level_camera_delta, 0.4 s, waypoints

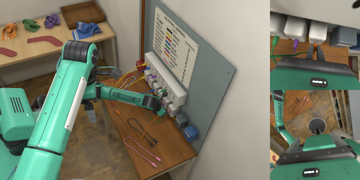R -145 576 455, 0 100 0, 16 0 -99, 110. L 192 1148 843, 55 79 25, 41 0 -91, 14. Base. Camera 2110, 0 74 67, 100 1 0

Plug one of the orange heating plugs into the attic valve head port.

R501500500 L512503506503499494487 B500500500
